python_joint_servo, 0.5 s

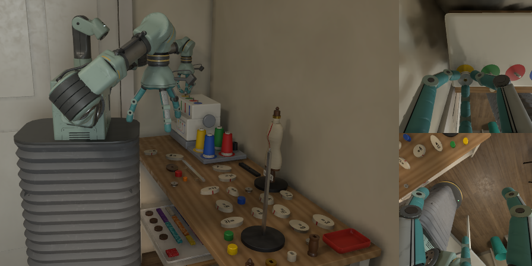R joints 170 74 -129 114 -125 160 -74, 278 -418 398, 0 0 -100, -71 -71 0, 142, tips 0 -82 147, 71 41 147, -71 41 147. L joints 123 63 -123 47 -118 120 -105, 460 650 267, 0 0 -100, 71 -70 0, 24, tips 0 19 146, 17 -10 146, -18 -11 146. Torso joints 309. Base. Camera 242 -1513 696, 13 95 -29, 99 -13 3
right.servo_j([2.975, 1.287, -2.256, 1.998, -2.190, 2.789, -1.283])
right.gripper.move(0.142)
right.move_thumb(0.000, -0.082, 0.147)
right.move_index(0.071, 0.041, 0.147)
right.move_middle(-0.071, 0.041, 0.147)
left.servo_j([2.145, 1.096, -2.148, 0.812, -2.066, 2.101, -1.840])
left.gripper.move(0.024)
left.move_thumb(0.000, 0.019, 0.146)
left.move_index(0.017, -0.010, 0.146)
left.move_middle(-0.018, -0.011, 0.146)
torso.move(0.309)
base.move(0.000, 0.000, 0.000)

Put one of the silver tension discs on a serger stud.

left.servo_j([2.116, 1.116, -2.130, 0.842, -2.054, 2.064, -1.804])
left.gripper.move(0.009)
left.move_thumb(0.000, 0.014, 0.144)
left.move_index(0.010, -0.007, 0.144)
left.move_middle(-0.010, -0.006, 0.143)
